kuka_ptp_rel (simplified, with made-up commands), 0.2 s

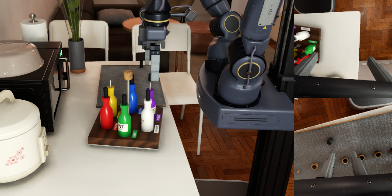R joints -15 34 -42 116 6 31 -24, 387 -318 869, 0 1 -100, 3 100 1, 34. L joints 0 -2 -16 99 -20 78 -12, 349 382 1110, 0 0 -100, 0 100 0, 110. Torso joints 529. Base. Camera 349 1308 1474, 2 -90 -44, -100 -3 2

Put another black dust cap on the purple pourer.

R: PTP_REL {A1 9.06, A2 2.00, A3 3.52, A4 -0.69, A5 1.16, A6 -3.85, A7 -6.00}
